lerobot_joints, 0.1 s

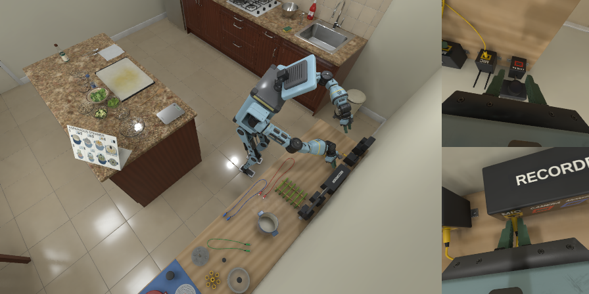R joints 92 4 -91 48 -137 62 72, 707 -79 46, 57 -14 -81, -24 -97 0, 11. L joints 110 38 -99 83 -109 54 -141, 673 213 176, 54 -13 -83, 24 97 0, 44. Torso joints 467. Base. Camera 382 -1219 1643, -29 43 -85, 84 54 -2
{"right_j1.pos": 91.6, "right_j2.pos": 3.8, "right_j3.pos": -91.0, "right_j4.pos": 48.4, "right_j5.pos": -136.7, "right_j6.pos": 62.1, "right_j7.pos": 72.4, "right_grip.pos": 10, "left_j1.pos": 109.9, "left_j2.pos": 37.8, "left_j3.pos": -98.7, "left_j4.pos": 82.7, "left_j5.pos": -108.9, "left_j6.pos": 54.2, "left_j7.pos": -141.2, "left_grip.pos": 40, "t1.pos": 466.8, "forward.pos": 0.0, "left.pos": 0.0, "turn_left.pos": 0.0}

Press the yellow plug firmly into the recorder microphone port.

{"right_j1.pos": 91.6, "right_j2.pos": 2.4, "right_j3.pos": -90.6, "right_j4.pos": 44.5, "right_j5.pos": -136.0, "right_j6.pos": 60.4, "right_j7.pos": 70.3, "right_grip.pos": 0, "left_j1.pos": 109.8, "left_j2.pos": 37.6, "left_j3.pos": -98.6, "left_j4.pos": 82.1, "left_j5.pos": -108.7, "left_j6.pos": 54.1, "left_j7.pos": -141.5, "left_grip.pos": 40, "t1.pos": 466.7, "forward.pos": 0.0, "left.pos": 0.0, "turn_left.pos": 0.0}
